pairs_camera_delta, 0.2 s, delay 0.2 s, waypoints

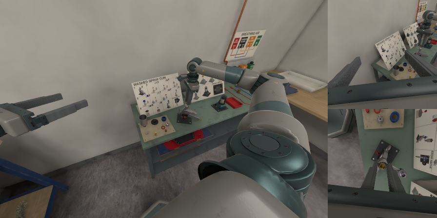R 171 -53 782, 0 73 68, -19 -67 72, 27. L -347 -32 403, 36 -40 84, 93 20 -30, 128. Camera 688, 0 -73 -68

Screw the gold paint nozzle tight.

R: position x=-1 y=+0 z=-1 rotation rx=+0.0 ry=-28.1 rz=-26.3 | L: position x=+0 y=+1 z=+0 rotation rx=+0.1 ry=+0.0 rz=+0.0
